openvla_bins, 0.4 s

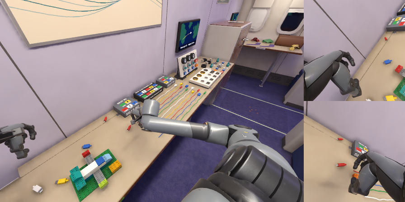R -80 129 721, -2 77 64, -54 -55 64, 14, tips 17 25 108, 26 67 109, 6 44 75, -13 40 67. L -448 165 452, 1 79 62, 48 54 -69, 25, tips 17 -18 108, 27 -75 109, 6 -44 75, -13 -40 67. Base. Head -38 38. Camera 1388, 0 -79 -62

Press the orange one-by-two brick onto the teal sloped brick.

145 105 165 130 112 117 37 128 128 128 128 128 128 128 128 128 128 128 128 128 128 128 128 128 128 66 128 128 128 128 128 128 128 128 128 128 128 128 128 128 128 128 128
